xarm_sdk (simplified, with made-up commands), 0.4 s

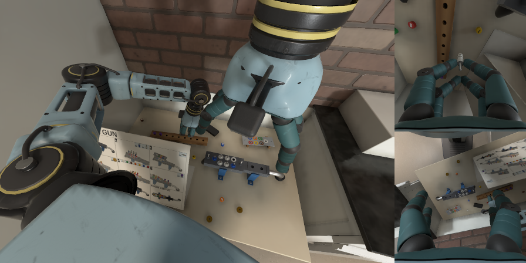R 264 42 1315, 0 0 -100, 0 100 0, 112, tips 19 -66 131, 19 66 131, -19 66 131, -19 -66 131. L 415 274 998, -15 23 -96, -84 -55 0, 8, tips 19 12 131, 19 -12 131, -19 -5 131, -19 8 131. Base. Camera 118 39 1496, 52 30 -80, 50 -86 0
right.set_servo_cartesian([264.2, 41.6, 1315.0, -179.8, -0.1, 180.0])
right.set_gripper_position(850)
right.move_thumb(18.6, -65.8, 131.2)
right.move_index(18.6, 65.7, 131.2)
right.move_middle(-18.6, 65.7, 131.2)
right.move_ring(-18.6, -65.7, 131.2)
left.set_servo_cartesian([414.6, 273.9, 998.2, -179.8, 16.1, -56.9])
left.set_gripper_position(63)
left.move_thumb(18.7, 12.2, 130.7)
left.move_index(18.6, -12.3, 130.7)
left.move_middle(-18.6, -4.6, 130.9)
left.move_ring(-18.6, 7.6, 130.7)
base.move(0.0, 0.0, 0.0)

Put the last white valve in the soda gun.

right.set_servo_cartesian([264.3, 41.6, 1314.9, -179.9, -0.1, 180.0])
left.set_servo_cartesian([426.3, 181.9, 1025.0, -179.9, 16.1, -86.9])
left.set_gripper_position(0)
left.move_thumb(18.8, 7.7, 128.8)
left.move_index(18.6, -4.4, 127.8)
left.move_middle(-18.6, 2.7, 127.5)
left.move_ring(-18.6, 0.2, 127.3)
